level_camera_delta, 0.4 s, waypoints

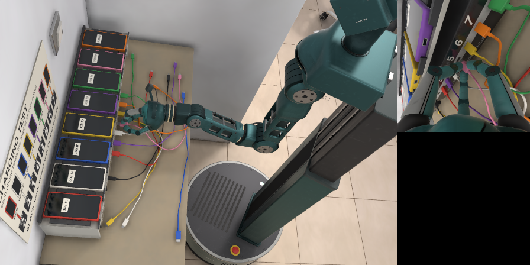R -55 1162 651, -78 63 1, 63 78 -3, 11, tips 0 -11 153, 14 8 154, -13 7 154. Base. Camera 1228, 15 87 47, 99 -17 0

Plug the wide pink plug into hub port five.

R499498501501500505489t500500499i476486484m522487485 B500500500
